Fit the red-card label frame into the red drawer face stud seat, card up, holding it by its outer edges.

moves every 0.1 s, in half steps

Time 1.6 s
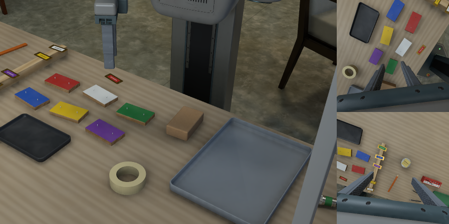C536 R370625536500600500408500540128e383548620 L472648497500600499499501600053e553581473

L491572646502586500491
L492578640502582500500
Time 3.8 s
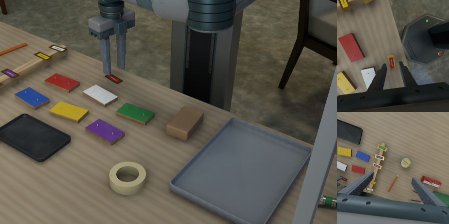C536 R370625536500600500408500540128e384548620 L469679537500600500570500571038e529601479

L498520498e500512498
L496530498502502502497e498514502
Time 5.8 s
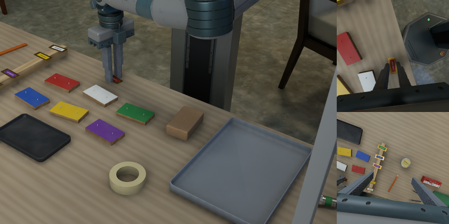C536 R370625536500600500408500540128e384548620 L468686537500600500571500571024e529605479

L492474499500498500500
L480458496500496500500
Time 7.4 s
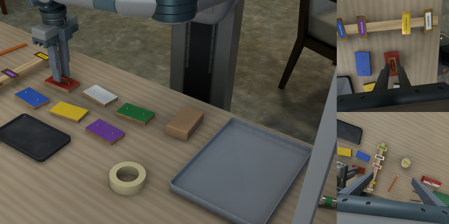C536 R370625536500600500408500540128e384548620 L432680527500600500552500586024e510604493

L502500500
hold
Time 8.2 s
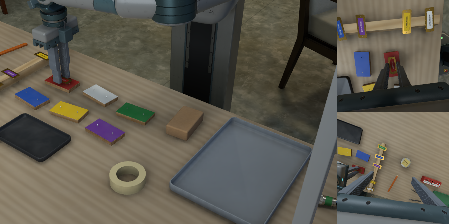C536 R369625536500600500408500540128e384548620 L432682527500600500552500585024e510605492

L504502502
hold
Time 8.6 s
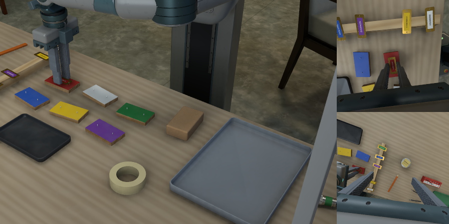C536 R369625536500600500408500540128e384548620 L432682527500600500552500585024e510605492

L502500500
L502504500
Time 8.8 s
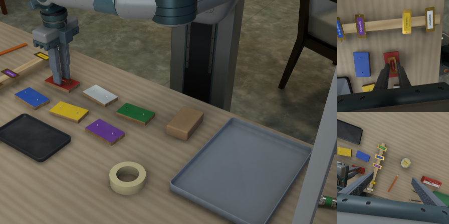C536 R370625536500600500408500540128e384548620 L432682527500600500552500585024e510605492

hold
L502504502
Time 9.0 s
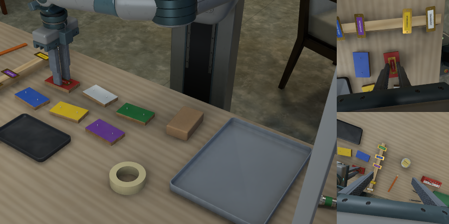C536 R370625536500600500408500540128e384548620 L432683527500600500552500585024e510605492

L502502502
hold
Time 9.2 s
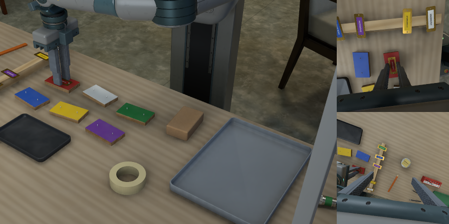C536 R370625536500600500408500540128e384548620 L432683527500600500552500586024e510605492

hold
L502498500
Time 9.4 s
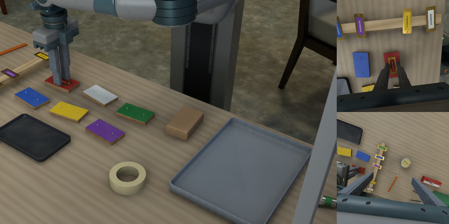C536 R370625536500600500408500540128e384548620 L432683527500600500552500586024e510605492

hold
L502496500
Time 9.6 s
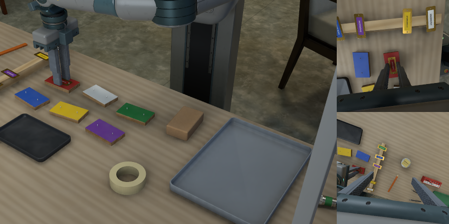C536 R369625536500600500408500540128e384548620 L432683527500600500552500585024e510605492

L502496500500502500505
hold
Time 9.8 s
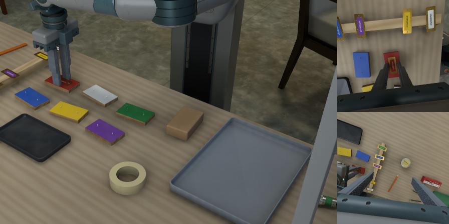C536 R369625536500600500408500540128e384548620 L432683527500600500552500585029e510605492

L502494502500500500510
L502484502
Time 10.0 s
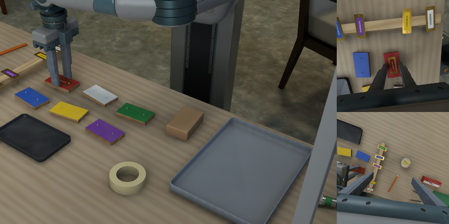C536 R369625536500600500408500540128e384548620 L432683527500600500552500585039e510605492

L502470502500500500510
L502446500
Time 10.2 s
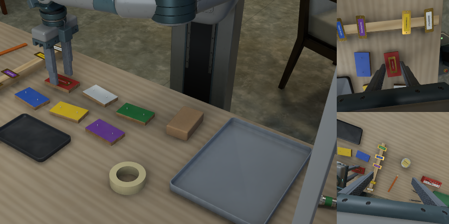C536 R369625536500600500408500540128e384548620 L432680528500600500552500585049e510604493

L504426500500500500510
L504412500
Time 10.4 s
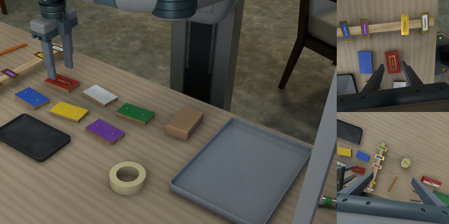C536 R369625536500600500408500540128e384548620 L432674527500600500552500585059e510601493

L504410500e501446506
L502422500
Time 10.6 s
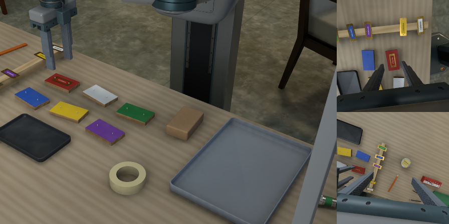C536 R370625536500600500408500540128e384548620 L432666527500600500552500585059e510597493

L502442500
L502466502
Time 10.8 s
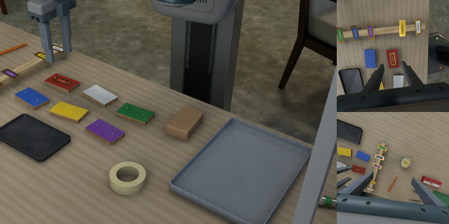C536 R370625536500600500408500540128e384548620 L432662527500600500552500585059e511593493

hold
hold
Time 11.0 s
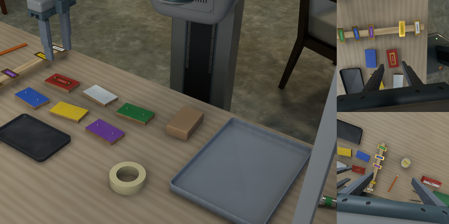C536 R369625536500600500408500540128e384548620 L432661527500600500552500585059e511592493

hold
hold
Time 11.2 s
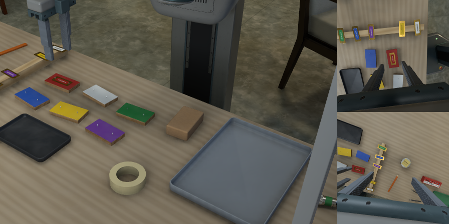C536 R369625536500600500408500540128e384548620 L432661527500600500552500585059e511592493

hold
hold
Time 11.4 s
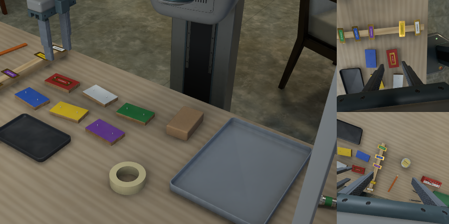C536 R370625536500600500408500540128e384548620 L432661527500600500552500585059e511592493

hold
hold
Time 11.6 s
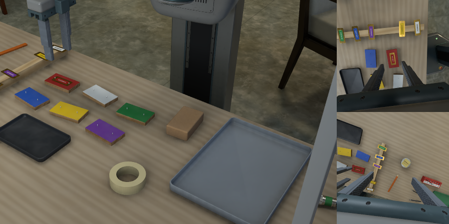C536 R370625536500600500408500540128e384548620 L432661527500600500552500585059e510592493

hold
hold
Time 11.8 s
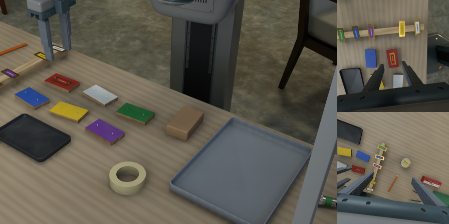C536 R370625536500600500408500540128e384548620 L432661527500600500552500585059e510592493

hold
hold
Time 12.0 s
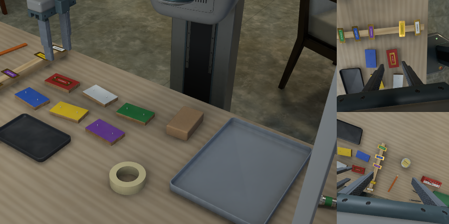C536 R370625536500600500408500540128e384548620 L432661527500600500552500585059e510592493

hold
hold
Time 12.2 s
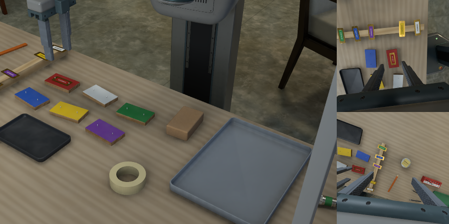C536 R370625536500600500408500540128e384548620 L432661527500600500552500585059e510592493

done
